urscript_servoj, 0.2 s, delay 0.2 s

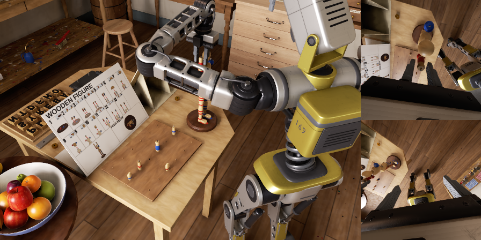R joints 151 18 -121 80 -34 98 -131, 392 -94 546, 0 0 -100, 0 -100 0, 110. L joints 105 54 -84 110 -75 104 11, 395 227 367, 0 0 -100, -74 -68 0, 30. Torso joints 457. Base. Camera -551 577 983, 70 -20 -68, -27 -96 0
servoj([2.6424, 0.3177, -2.1144, 1.3893, -0.5904, 1.7090, -2.2921]) # right
rq_move(0) # right
servoj([1.8288, 0.9501, -1.4578, 1.9254, -1.3123, 1.8214, 0.1892]) # left
rq_move(186) # left
set_torso([0.457])
set_base([0.000, 0.000, 0.0000])

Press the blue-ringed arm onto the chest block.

servoj([2.6428, 0.3145, -2.1134, 1.3824, -0.5891, 1.7136, -2.2933]) # right
servoj([1.9624, 1.0049, -1.5150, 1.9169, -1.2319, 1.8607, 0.1398]) # left
set_torso([0.455])
set_base([0.000, 0.000, 0.0002])
